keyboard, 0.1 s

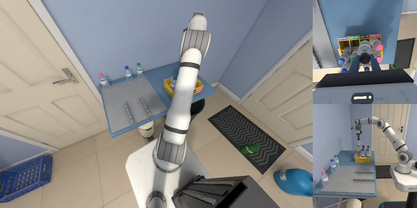R 235 417 764, 0 100 2, 89 0 45, 31. Base. Camera 692, 0 80 60, 100 0 0

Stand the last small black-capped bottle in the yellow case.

> d1 f7 x12
